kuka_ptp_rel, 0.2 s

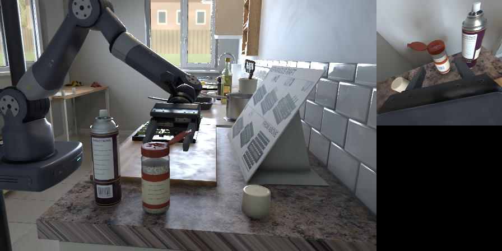R joints 6 48 75 -70 77 121, 555 -258 112, -9 -91 -40, -99 10 -1, 74. Torso joints 496. Base. Camera 652 -812 285, -9 97 -23, 100 10 1

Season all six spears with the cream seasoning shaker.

PTP_REL {A1 2.14, A2 0.86, A3 0.40, A4 -1.31, A5 -2.11, A6 0.60}
